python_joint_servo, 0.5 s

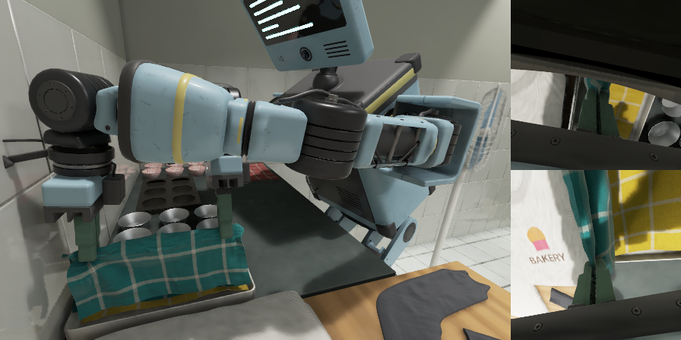R joints 125 -10 -81 67 88 -79 89, 515 193 135, 8 33 -94, -19 -92 -34, 3. L joints 128 11 -86 41 -93 92 -163, 711 154 134, 11 -1 -99, -22 -98 -2, 2. Torso joints 317. Base. Camera 646 528 357, -46 -83 -30, -88 48 3
right.servo_j([2.179, -0.171, -1.413, 1.174, 1.536, -1.374, 1.556])
right.gripper.move(0.003)
left.servo_j([2.238, 0.186, -1.494, 0.713, -1.631, 1.601, -2.839])
left.gripper.move(0.002)
torso.move(0.317)
base.move(0.000, 0.000, 0.000)

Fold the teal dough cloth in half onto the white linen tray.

right.servo_j([2.158, -0.101, -1.447, 1.280, 1.528, -1.334, 1.591])
right.gripper.move(0.005)
left.servo_j([2.222, 0.149, -1.529, 0.742, -1.669, 1.590, -2.780])
left.gripper.move(0.001)
torso.move(0.316)
